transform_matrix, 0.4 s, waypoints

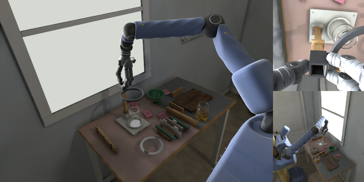R 831 102 290, -7 25 -97, -99 -13 4, 25, tips 0 -24 176, 15 23 178, -15 23 178. Base. Camera -103 580 880, 72 -44 -53, -56 -83 -7
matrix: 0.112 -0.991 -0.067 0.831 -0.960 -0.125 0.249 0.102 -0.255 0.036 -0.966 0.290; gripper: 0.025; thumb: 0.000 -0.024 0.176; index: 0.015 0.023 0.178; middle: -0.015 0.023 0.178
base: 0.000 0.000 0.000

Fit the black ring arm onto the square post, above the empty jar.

matrix: 0.104 -0.994 -0.037 0.831 -0.959 -0.110 0.260 0.102 -0.262 0.009 -0.965 0.264; gripper: 0.010; thumb: 0.000 -0.004 0.169; index: 0.015 0.006 0.172; middle: -0.015 0.005 0.172
base: 0.000 0.001 -0.001
